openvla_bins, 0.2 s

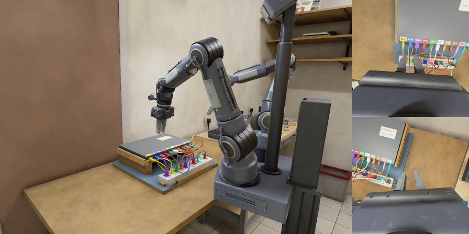R 206 -26 1385, -46 82 33, 38 -15 91, 22. L -75 65 1091, -14 94 31, 69 -13 72, 19. Base. Camera 543, 2 -98 -21

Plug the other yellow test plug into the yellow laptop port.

128 128 128 128 128 128 50 145 110 134 122 129 122 43 128 128 128
